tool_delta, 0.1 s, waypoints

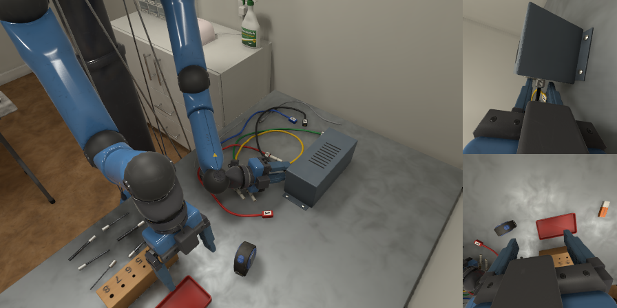R -109 564 261, 14 98 -17, -69 -2 -72, 94. L 130 702 608, 91 24 33, -18 96 -21, 31. Base. Camera 1553, -3 71 70, 100 5 0

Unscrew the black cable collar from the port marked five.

R500500500500500500500 L500500500500500500482 B501499500
